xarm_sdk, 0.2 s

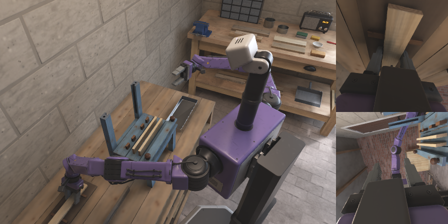R 528 -126 410, -10 100 0, 0 0 -100, 56. L 548 570 27, -13 35 -93, -94 -35 0, 44. Base. Camera -212 657 1196, 51 -51 -69, -70 -71 0
right.set_servo_cartesian([528.2, -126.0, 410.2, -89.9, -0.1, 5.7])
right.set_gripper_position(506)
left.set_servo_cartesian([548.4, 570.2, 27.4, 179.8, 22.0, -69.6])
left.set_gripper_position(402)
base.move(0.0, 0.0, 0.0)

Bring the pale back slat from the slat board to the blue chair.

right.set_servo_cartesian([528.1, -126.1, 410.1, -89.8, -0.1, 5.7])
right.set_gripper_position(510)
left.set_servo_cartesian([548.5, 570.1, 28.1, 179.8, 22.0, -69.6])
left.set_gripper_position(263)
base.move(-0.2, 0.0, 0.0)
